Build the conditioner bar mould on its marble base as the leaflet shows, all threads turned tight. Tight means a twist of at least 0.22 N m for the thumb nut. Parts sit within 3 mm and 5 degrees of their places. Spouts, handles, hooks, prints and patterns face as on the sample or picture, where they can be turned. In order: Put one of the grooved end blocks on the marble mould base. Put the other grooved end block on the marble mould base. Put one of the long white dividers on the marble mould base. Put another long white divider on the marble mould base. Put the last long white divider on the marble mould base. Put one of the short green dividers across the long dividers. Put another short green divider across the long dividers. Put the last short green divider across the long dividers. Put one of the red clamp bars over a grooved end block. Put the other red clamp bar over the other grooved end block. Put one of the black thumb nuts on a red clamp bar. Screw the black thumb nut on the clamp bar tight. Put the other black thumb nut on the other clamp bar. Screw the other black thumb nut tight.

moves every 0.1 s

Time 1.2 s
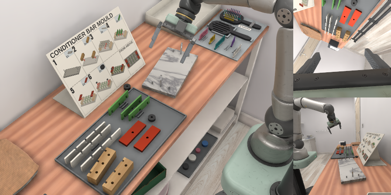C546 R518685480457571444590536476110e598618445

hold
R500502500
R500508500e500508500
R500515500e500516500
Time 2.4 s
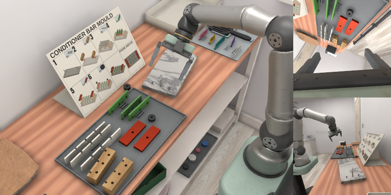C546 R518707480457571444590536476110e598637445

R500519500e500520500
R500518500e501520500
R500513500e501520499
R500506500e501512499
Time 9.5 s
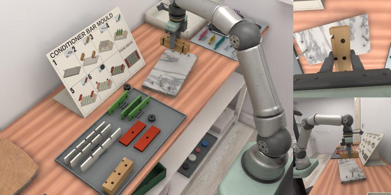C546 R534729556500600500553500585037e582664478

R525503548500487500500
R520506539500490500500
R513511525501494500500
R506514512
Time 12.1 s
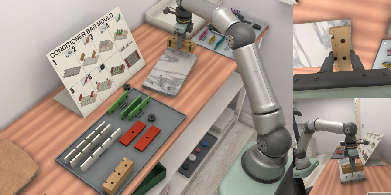C546 R542743571500600500542500591037e583674491

R500505500
R500505500
R500505500
R500505500
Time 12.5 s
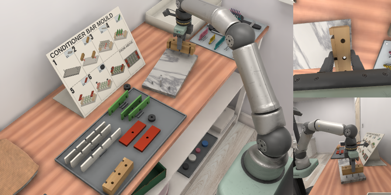C546 R542746571500600500542500591037e583674491

R500505500
R500506500
R500505500
R500505500
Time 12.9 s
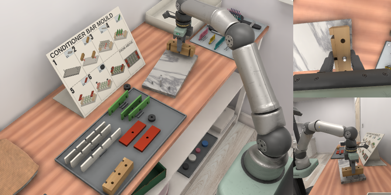C546 R542749571500600500542500591037e583675492

R500505500
R500505500
R500505499
R500505499
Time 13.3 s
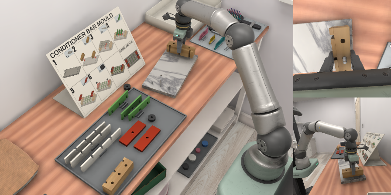C546 R542751571500600500542500591037e582675492

R500505500
R500505500
R500505500
hold
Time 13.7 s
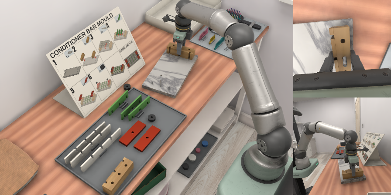C546 R542753571500600500542500591037e582675492

hold
hold
R500501500500500500511
hold
hold
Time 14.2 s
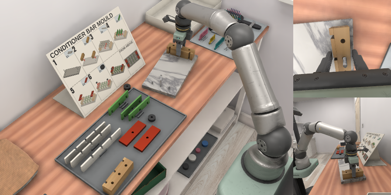C546 R542754571500600500542500591048e582675492

hold
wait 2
R500488500
R500475499
R498463495501496501500
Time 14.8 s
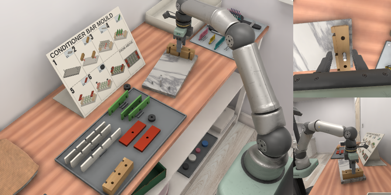C546 R542746571500600500541500591048e583674492

R494459488501492503500
R488467471501490505500
R481482454502488506500
R476492445502486506500
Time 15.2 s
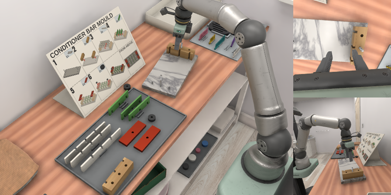C546 R535734555492600503525500597048e587664481

R476498443501486506500
R477500443501486506500
R477500442500486506504
R477500442500486506500
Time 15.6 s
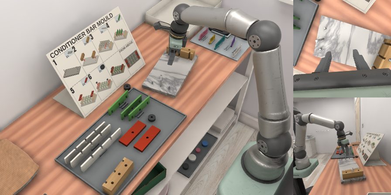C546 R526734533483599501506500600052e592654465

R477501443500486506500
R476500442499486506500
R477500442498487506500
R477500442498486506500
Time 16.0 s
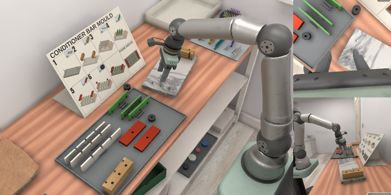C546 R516735507475597496485500599052e596649453

R477500442499486507500
R477500442498486507500
R477500440497486506500
R477500441497486505500
